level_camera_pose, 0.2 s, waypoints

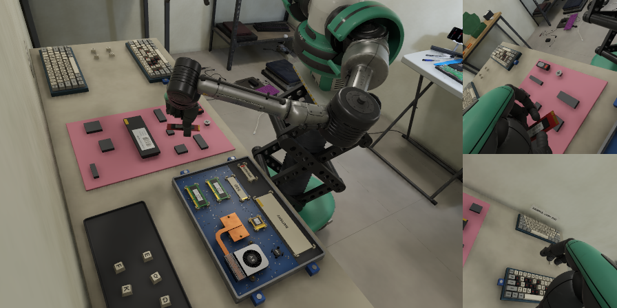R -89 330 1023, 0 100 0, -99 0 -16, 96, tips 15 -12 123, 21 106 124, 4 106 125, -13 107 122, -28 104 102. L -41 504 621, -1 100 -2, 9 -2 -100, 8, tips 18 -31 107, 18 -63 107, 7 -45 63, -10 -43 56, -22 -42 51. Base. Camera 620, 9 67 73, 99 -14 0
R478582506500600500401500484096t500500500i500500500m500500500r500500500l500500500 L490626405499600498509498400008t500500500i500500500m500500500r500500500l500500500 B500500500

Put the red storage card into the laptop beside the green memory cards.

L498626399499600498482498402000t501495497i501505497
